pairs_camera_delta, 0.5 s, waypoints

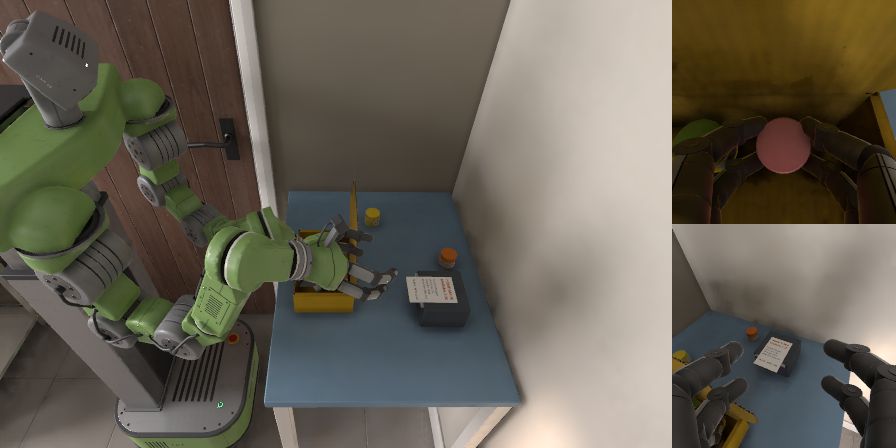R 66 67 687, 79 8 61, 43 64 -63, 70, tips 18 -43 147, 18 43 147, -18 43 147, -18 -43 147. L 6 142 1004, 67 54 51, -3 71 -71, 26, tips 19 20 146, 18 -22 146, -18 -24 147, -18 23 146. Base. Camera 852, 2 -71 -70

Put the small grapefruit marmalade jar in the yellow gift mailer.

R: position x=+0 y=+0 z=+0 rotation rx=-0.1 ry=+0.0 rz=+0.0 grip=+1 thumb thumb_x=+0 thumb_y=+0 thumb_z=+0 index index_x=+0 index_y=+0 index_z=+0 middle middle_x=+0 middle_y=+0 middle_z=+0 ring ring_x=+0 ring_y=+0 ring_z=+0 | L: position x=+0 y=+8 z=+6 rotation rx=+0.0 ry=+0.1 rz=+0.0 grip=-15 thumb thumb_x=-1 thumb_y=-12 thumb_z=-4 index index_x=+1 index_y=+17 index_z=-6 middle middle_x=+1 middle_y=+21 middle_z=-7 ring ring_x=+1 ring_y=-19 ring_z=-6 | base forward=+0 left=+0 turn_left=+0.0
